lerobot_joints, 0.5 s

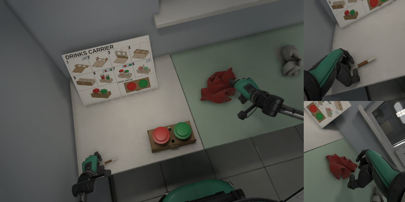R joints 54 66 -62 121 28 -57 48, 528 -219 177, 27 -11 -96, 94 25 24, 31, tips 16 15 107, 16 78 108, 6 43 74, -10 40 66, -21 39 60. L joints -25 66 6 95 72 -28 8, 412 462 -4, 3 -21 -98, -99 -13 -1, 11, tips 17 -28 106, 17 -66 108, 6 -43 74, -10 -40 66, -22 -39 59. Torso joints 278. Base. Camera 189 211 1035, 42 -6 -90, -25 -97 -5
{"right_j1.pos": 53.8, "right_j2.pos": 65.8, "right_j3.pos": -61.9, "right_j4.pos": 121.0, "right_j5.pos": 28.1, "right_j6.pos": -56.7, "right_j7.pos": 48.0, "right_grip.pos": 32, "right_thumb_x.pos": 16.1, "right_thumb_y.pos": 15.3, "right_thumb_z.pos": 107.3, "right_index_x.pos": 16.0, "right_index_y.pos": 78.3, "right_index_z.pos": 107.8, "right_middle_x.pos": 6.2, "right_middle_y.pos": 43.4, "right_middle_z.pos": 74.2, "right_ring_x.pos": -10.0, "right_ring_y.pos": 40.1, "right_ring_z.pos": 66.1, "right_little_x.pos": -21.5, "right_little_y.pos": 39.2, "right_little_z.pos": 59.6, "left_j1.pos": -25.3, "left_j2.pos": 65.5, "left_j3.pos": 6.0, "left_j4.pos": 95.0, "left_j5.pos": 72.5, "left_j6.pos": -28.5, "left_j7.pos": 8.1, "left_grip.pos": 12, "left_thumb_x.pos": 17.3, "left_thumb_y.pos": -28.4, "left_thumb_z.pos": 106.3, "left_index_x.pos": 17.4, "left_index_y.pos": -65.6, "left_index_z.pos": 107.7, "left_middle_x.pos": 6.4, "left_middle_y.pos": -43.4, "left_middle_z.pos": 73.9, "left_ring_x.pos": -10.2, "left_ring_y.pos": -40.4, "left_ring_z.pos": 65.8, "left_little_x.pos": -21.7, "left_little_y.pos": -38.5, "left_little_z.pos": 59.3, "t1.pos": 278.3, "forward.pos": 0.0, "left.pos": 0.0, "turn_left.pos": 0.0}

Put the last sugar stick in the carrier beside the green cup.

{"right_j1.pos": 53.9, "right_j2.pos": 65.5, "right_j3.pos": -61.9, "right_j4.pos": 120.8, "right_j5.pos": 28.1, "right_j6.pos": -56.9, "right_j7.pos": 47.9, "right_grip.pos": 32, "right_thumb_x.pos": 16.0, "right_thumb_y.pos": 15.4, "right_thumb_z.pos": 107.3, "right_index_x.pos": 16.1, "right_index_y.pos": 78.2, "right_index_z.pos": 107.8, "right_middle_x.pos": 6.2, "right_middle_y.pos": 43.3, "right_middle_z.pos": 74.2, "right_ring_x.pos": -10.1, "right_ring_y.pos": 40.1, "right_ring_z.pos": 66.1, "right_little_x.pos": -21.2, "right_little_y.pos": 39.2, "right_little_z.pos": 59.7, "left_j1.pos": -25.0, "left_j2.pos": 65.0, "left_j3.pos": 5.5, "left_j4.pos": 94.4, "left_j5.pos": 73.1, "left_j6.pos": -27.7, "left_j7.pos": 7.0, "left_grip.pos": 11, "left_thumb_x.pos": 17.3, "left_thumb_y.pos": -28.0, "left_thumb_z.pos": 106.8, "left_index_x.pos": 17.5, "left_index_y.pos": -65.1, "left_index_z.pos": 107.6, "left_middle_x.pos": 6.3, "left_middle_y.pos": -43.5, "left_middle_z.pos": 74.1, "left_ring_x.pos": -10.3, "left_ring_y.pos": -40.6, "left_ring_z.pos": 65.2, "left_little_x.pos": -21.4, "left_little_y.pos": -38.6, "left_little_z.pos": 59.3, "t1.pos": 278.3, "forward.pos": 0.0, "left.pos": -0.1, "turn_left.pos": 0.0}
